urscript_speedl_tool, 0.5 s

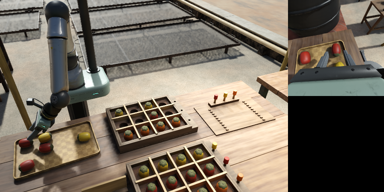R -505 728 723, -68 71 -17, -25 0 97, 49. Base. Camera 802, -1 59 81, 100 1 0

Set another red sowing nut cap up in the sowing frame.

speedl(in_tool([-0.013, -0.002, 0.038, -0.01, 0.00, 0.01]), a=5)
rq_move(141)
set_base([0.000, 0.000, 0.000])
